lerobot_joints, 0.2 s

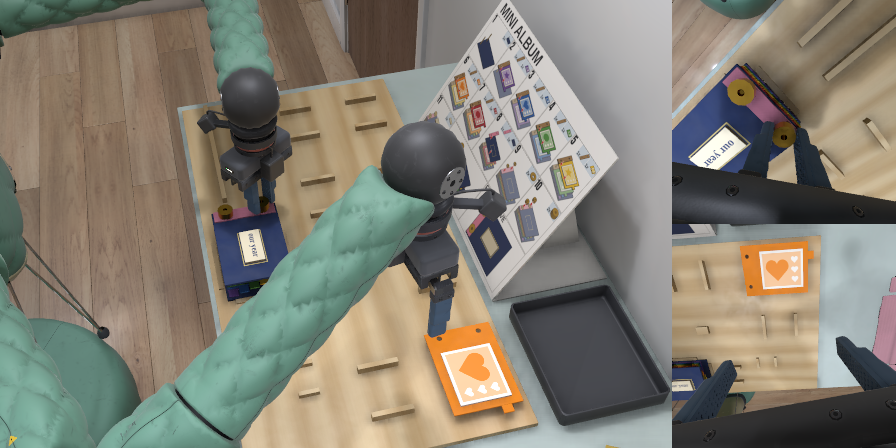R joints 99 82 -72 100 -84 116 -160, 624 -662 238, 0 0 -100, 0 -100 0, 110. L joints 93 2 -84 104 -86 95 -142, 549 -275 71, 0 0 -100, 90 44 0, 23. Torso joints 455. Camera 290 -1255 1065, 25 64 -72, 92 -39 -2
{"right_j1.pos": 98.8, "right_j2.pos": 81.6, "right_j3.pos": -72.1, "right_j4.pos": 99.7, "right_j5.pos": -84.2, "right_j6.pos": 115.7, "right_j7.pos": -160.4, "right_grip.pos": 100, "left_j1.pos": 93.5, "left_j2.pos": 2.0, "left_j3.pos": -84.3, "left_j4.pos": 103.9, "left_j5.pos": -85.6, "left_j6.pos": 94.7, "left_j7.pos": -141.8, "left_grip.pos": 21, "t1.pos": 455.2}

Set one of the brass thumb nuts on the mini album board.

{"right_j1.pos": 98.8, "right_j2.pos": 81.5, "right_j3.pos": -72.1, "right_j4.pos": 99.7, "right_j5.pos": -84.2, "right_j6.pos": 115.7, "right_j7.pos": -160.4, "right_grip.pos": 100, "left_j1.pos": 93.7, "left_j2.pos": 2.0, "left_j3.pos": -84.6, "left_j4.pos": 103.8, "left_j5.pos": -85.3, "left_j6.pos": 94.4, "left_j7.pos": -130.5, "left_grip.pos": 0, "t1.pos": 455.2}
